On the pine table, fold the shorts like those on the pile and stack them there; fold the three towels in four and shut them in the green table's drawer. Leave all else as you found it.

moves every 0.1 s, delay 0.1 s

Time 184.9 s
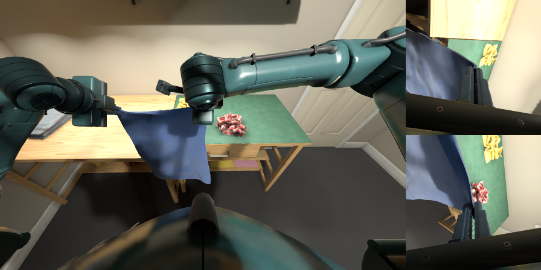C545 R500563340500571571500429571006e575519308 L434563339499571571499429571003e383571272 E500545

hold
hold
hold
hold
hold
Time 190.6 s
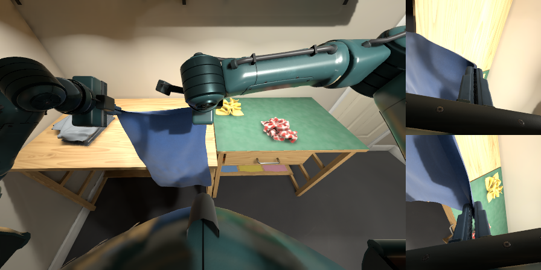C545 R500563340500571571500429571006e575519308 L434563339499571571499429571003e383571272 E500545

B531520499
B519512499
hold
hold
hold
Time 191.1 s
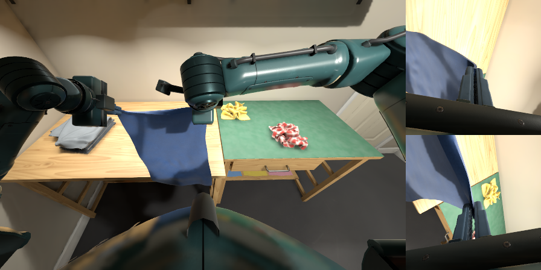C545 R500563340500571571500429571006e575519308 L434563339499571571499429571003e383571272 E500545

hold
hold
hold
hold
hold
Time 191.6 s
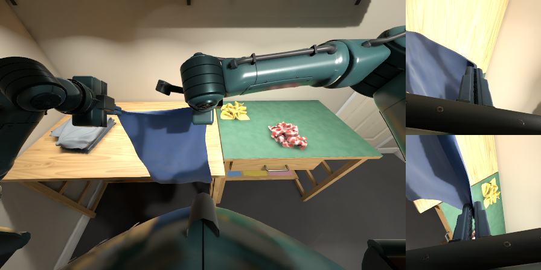C545 R500563340500571571500429571006e575519308 L434563339499571571499429571003e383571272 E500545

hold
hold
hold
hold
hold
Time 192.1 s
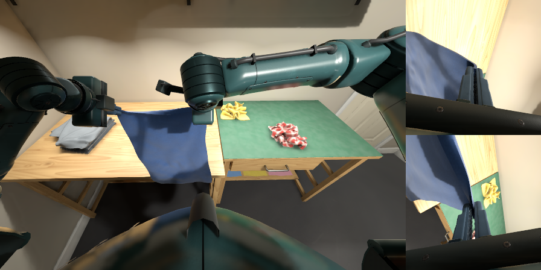C545 R500563340500571571500429571006e575519308 L434563339499571571499429571003e383571272 E500545

hold
hold
R501502505501500500500 L501502505501500500500
R502505511502500500500 L502505511502500500500
R504507518502500500500 L503507518503500500500
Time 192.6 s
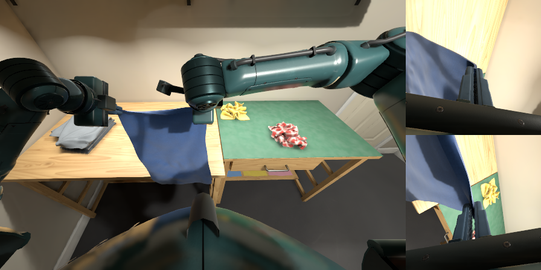C545 R501564342500570572500428570006e575520308 L435564342499570571499429570003e383571273 E500545

R505509522503500500500 L504509522503500500500
R505510524503500500500 L504510524503500500500
R504509524503500500500 L504510524504500500500
R505509524504500500500 L504509524504500500500
R505510523504500500500 L504510524504500500500
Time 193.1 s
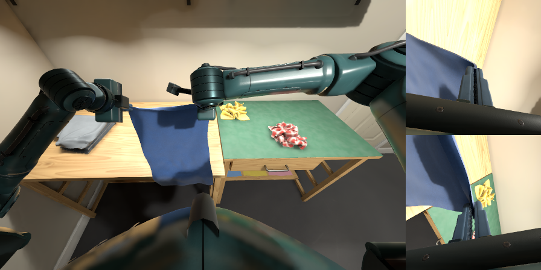C545 R503569355500565576499424565006e578525309 L437569355500566575499425566003e387575276 E500545

R505509524504500501500 L504510524504500501500
R505510524503500500500 L504509524504500501500
R505509523503500500500e502504500 L504509524504500500500
R505509523504500500500 L504509523504500500500
R505509524504500500500 L504509523504500500500
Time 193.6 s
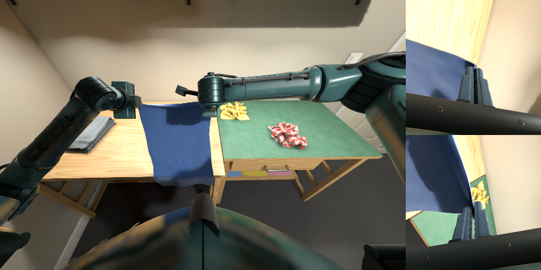C545 R506574369500560580500420560006e578528309 L439574368499561580500420561003e392578279 E500545

R504510523503500500500 L504509523504500500500
R503507517 L503507517
R502503510502500500500 L501503510502500500500
R501501504 L500501504
R501500501 L500501501
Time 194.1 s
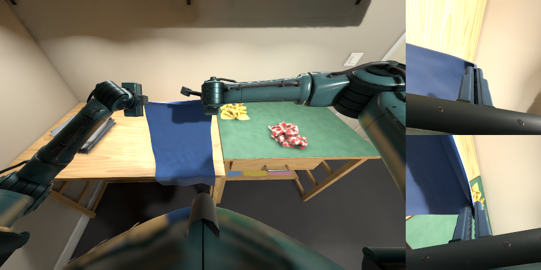C545 R507577377500557582500418557006e578532310 L441577376499557582500418557003e396580281 E500545

hold
hold
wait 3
R501499499
hold
hold
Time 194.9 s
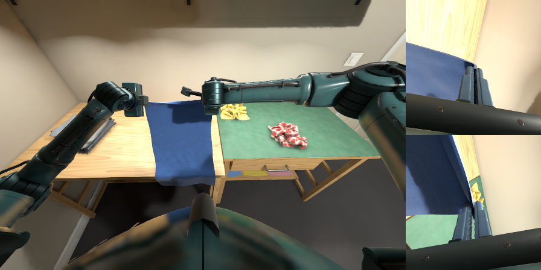C545 R507577376500557582500418557006e578531309 L441577376499557582500418557003e396580281 E500545

hold
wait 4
R500502504 L500502504
R500505508 L500505508
R500508513 L500507512501500500500
R501509516501499500500 L500509516
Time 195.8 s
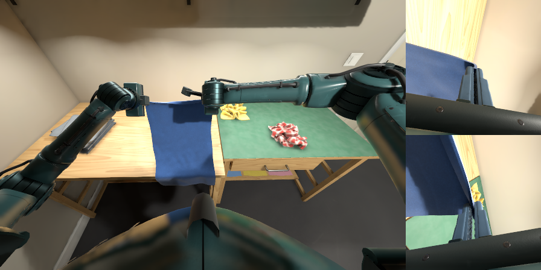C545 R507579380500557582500418557006e577533310 L441579380500557582500418557003e397580282 E500545

R501510517 L500510517501500500500
R501510517501500500500 L500510517502500500500
R500510517 L499509517
R500510517501500500500e492505502 L499509517
R501510517502500500500e492505502 L500510517501500500500
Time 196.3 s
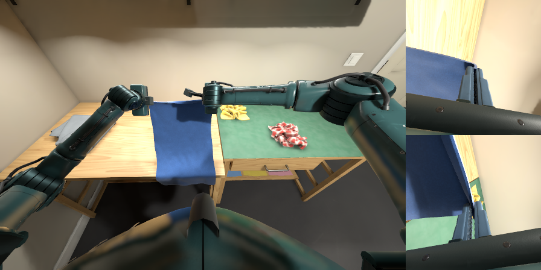C545 R508585389500556583499417556006e573537311 L441585389500556583500417556003e401581285 E500545

R501510517e492507502 L500510517
R501510517e492507502 L500510517502500500500
R501510517501500501500 L499510517
R501510517 L499509516
R500509517501500500500 L499509516501500501500
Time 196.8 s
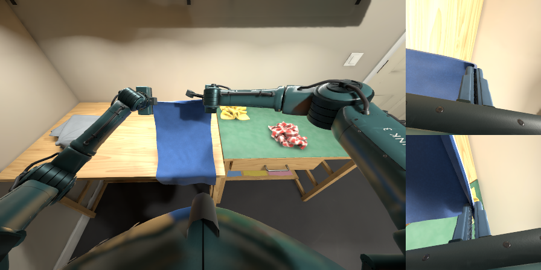C545 R508591399499554584500416554006e568541312 L441590399500554584500416554003e406581289 E500545

R500509517 L500510516
R501509516501500500500 L499509516501500500500
R501507512 L499506512
R501504507501500500500 L500504507501499500500
R501502503 L500502503
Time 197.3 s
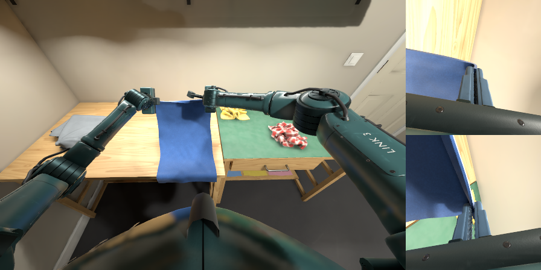C545 R508595406499553585500415553006e563545312 L441595406500553585500415553003e411581292 E500545

hold
L499500500
hold
hold
hold
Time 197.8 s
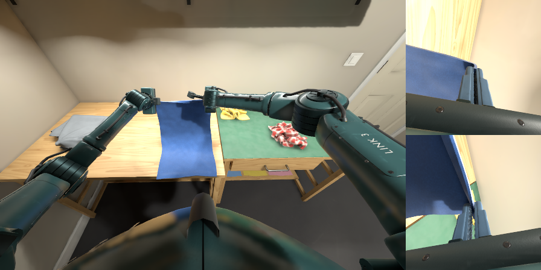C545 R508595407499553585500415553006e563546312 L441595406500553585500415553003e411581292 E500545

hold
hold
hold
hold
hold
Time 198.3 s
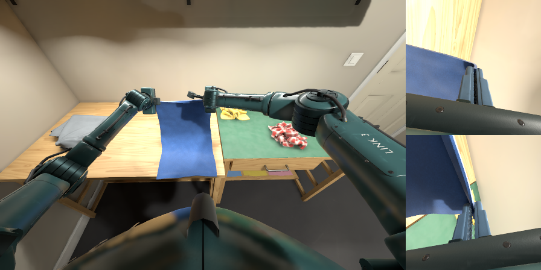C545 R508595407499553585500415553006e563546312 L441595406500553585500415553003e411581292 E500545

R501502497 L501502496
R503505493499501500500 L502505490499500500500
R505508488498501500500 L503509485498500500500
R505510485498500500500 L504511482498500500500
R504512484497500499500 L503512480498500500500
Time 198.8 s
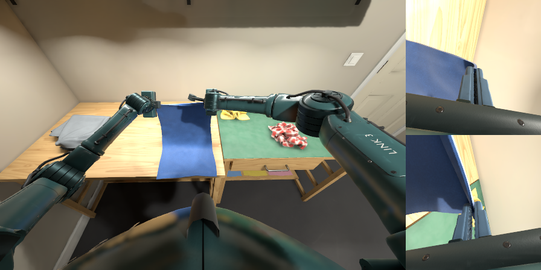C545 R509598402499555584500416555006e567546312 L442598400500555583500417555003e409584289 E500545

R504513484497501499500 L503512479498500500500
R503513483498501500500e507500499 L502513479497500500500
R503513482498500500500 L501514479497500500500
R502513482497500500500 L501514479498500500500
R502515482497500500500 L501515480498500501500
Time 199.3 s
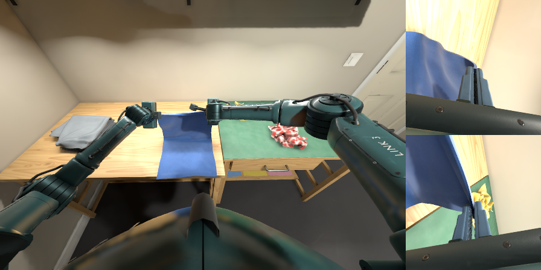C545 R511606392500559581500419559006e571548311 L444606389500559581500419559003e404588281 E500545

R502514482498500500500 L501515481497500500500
R501514481498500500500 L501515480497499500500
R501514481497501500500 L500515480498499500500
R501515481497501499500 L500515480498500500500
R501515482498500499495 L500515481498500500500
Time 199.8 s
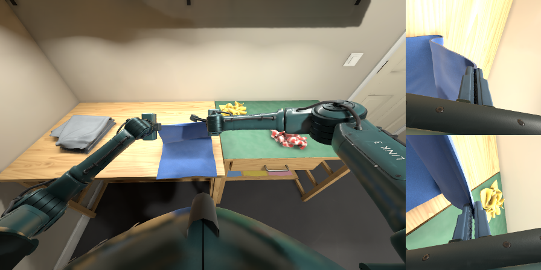C545 R511614381500563578500422563006e575551310 L444614378500562578500422562003e401592274 E500545

R501515482498500500500 L500515481497500500500
R502516481497500500500 L501515481497500500500
R502516481497500500500e504505498 L501515481497500500500
R501515482498500500500e501504499 L500516481
R501516482498500500500 L500516481498500501500
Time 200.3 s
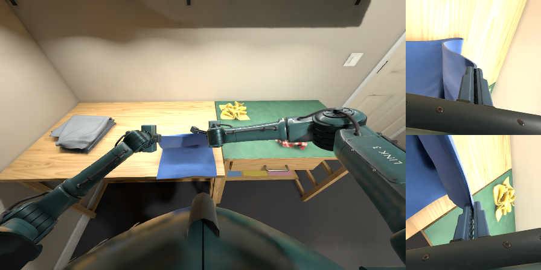C545 R512622371500566575500425566004e577555308 L445623367500566575500425566003e398594267 E500545

R501517481497500500500 L501515481497500501500
R501516481497500500500 L501516481497499500500
R502516482497501500500 L501516482497500500500
R502517482497501500500 L500516482497500500500
R501517482497500499500 L500516481497500500500
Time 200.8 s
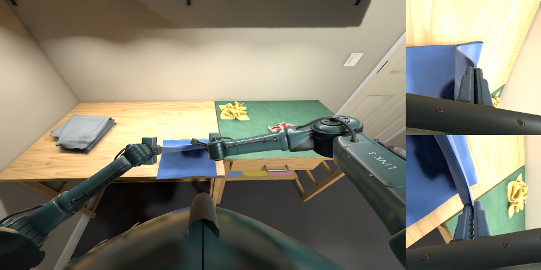C545 R512631361500569572501428569004e579560307 L445631357500569572500428569003e396596260 E500545

R501517482 L501516481497500500500
R501516483498500500500 L501516482
R502516483497500500500 L501516483498500500500
R501517483497500500500e500506498 L500516483497500500500
R501518482497500500500 L500516482497500500500
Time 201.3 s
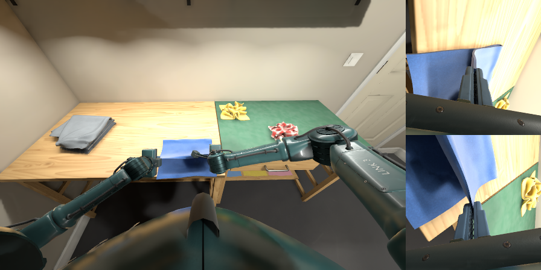C545 R513641351500573569500431573004e579565305 L446640347500572569500431572003e395597253 E500545

R501517482497500500500 L500517482497500500500
R502517483497500500500 L501516483497499501500
R502518483 L501516483497499501500
R501517483498500500500 L501516483497500500500
R500512487498500500500 L500512488
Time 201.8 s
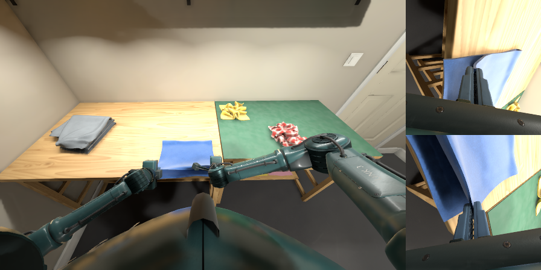C545 R513650341499575566500434575004e579571303 L446649337500576565500435576003e394598248 E500545

R500507493498500499500 L500507492
R501504497 L500504496
hold
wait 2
R501500499
R501501497 L500501500499500500500
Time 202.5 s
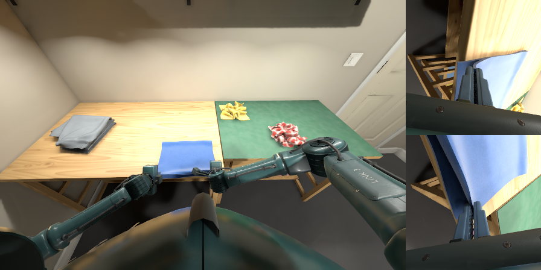C545 R514652339500576565499435576004e579572302 L446651335500576565500435576003e394599246 E500545

R502503495 L500502499
R502503494499501501500 L500503499499499500500
R502502495
R501502497 L499501499499500501500
hold
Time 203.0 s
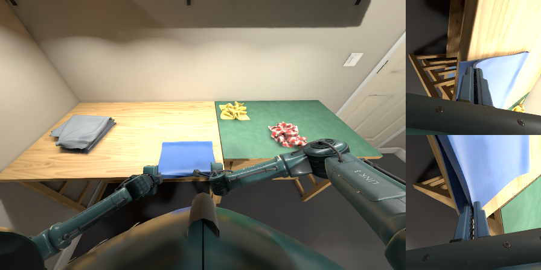C545 R514653337499577564501436577004e580573301 L447652335500577564499436577003e395599246 E500545

hold
hold
R501500500500500499518 L499500500500500500520
hold
hold
hold
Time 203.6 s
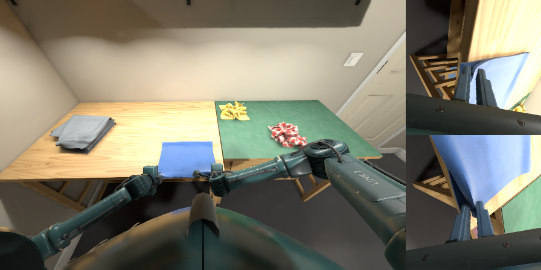C545 R515653337500577564500436577020e579573301 L446653335500577564500436577020e394599246 E500545

hold
hold
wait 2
R500499495e500498501 L501499496
R500497490e501498501 L500497491
R500495486e502499500 L500495486
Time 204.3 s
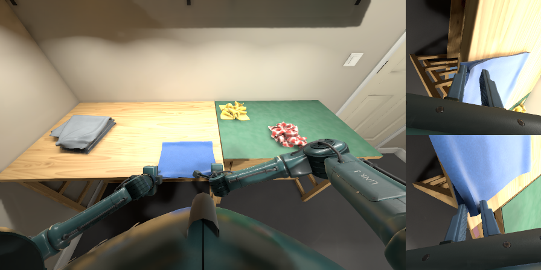C545 R515653335500577564500436577022e579573301 L447652333500577564500436577023e394598245 E500545

R500492484 L500492484
R500488486 L499488487
R501484491 L498483492
R503482495 L495482495
R505482497 L493481498
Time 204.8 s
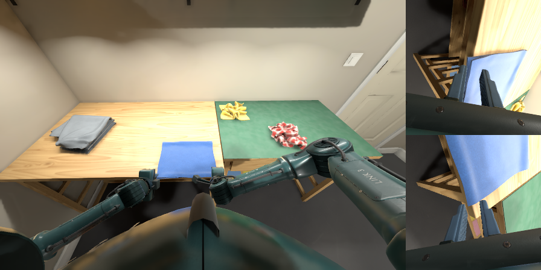C545 R515646328500577564500436577022e582570302 L446645327500577564500436577023e389595242 E500545

R506482498 L492481499
R506482500 L493482500
R504487500 L494487500
R503493500e503492502 L496492500
R501496500 L498496500
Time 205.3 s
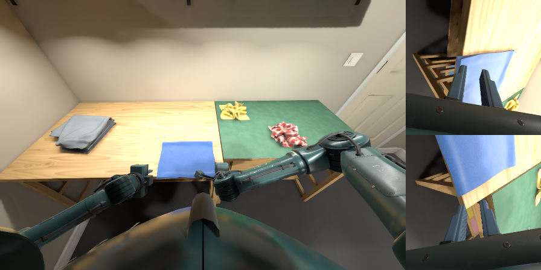C545 R518638328500577564500436577022e586565302 L442637326500577564500436577023e385590242 E500545

hold
hold
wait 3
R500501500
hold
hold
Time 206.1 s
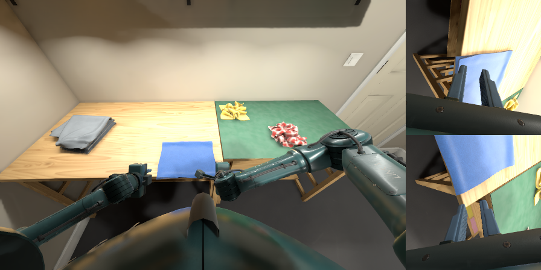C545 R518637328500577564500436577022e586565302 L442636326500577564500436577023e385590242 E500545

hold
R495495497498503501500 L502496500498502500500
R490490493496507502505 L505491500497505501504
R484485489495510502500 L507486500495509502500
R480481485493513503506 L509482499494512502504
